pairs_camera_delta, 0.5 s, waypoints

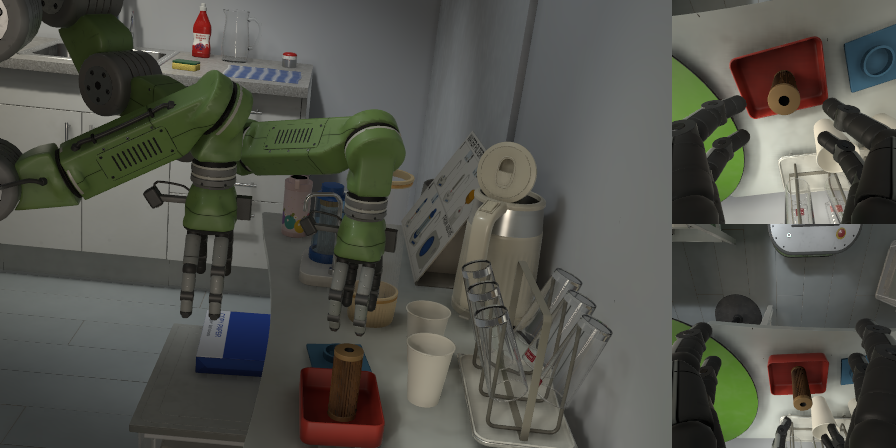R -178 86 1146, -10 94 32, -3 -33 95, 126, tips 18 -74 147, 18 74 147, -18 74 147, -18 -74 147. L 26 129 1207, -10 94 32, 21 -29 93, 69, tips 18 42 146, 18 -42 146, -18 -42 146, -18 43 146. Base. Camera 681, 10 -94 -32

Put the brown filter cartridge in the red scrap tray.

R: position x=+0 y=+0 z=+0 rotation rx=-0.1 ry=+0.0 rz=+0.0 | L: position x=+3 y=-22 z=-8 rotation rx=+0.2 ry=-0.1 rz=+0.3 grip=+1 thumb thumb_x=+0 thumb_y=+0 thumb_z=+0 index index_x=+0 index_y=+0 index_z=+0 middle middle_x=+0 middle_y=+0 middle_z=+0 ring ring_x=+0 ring_y=+0 ring_z=+0
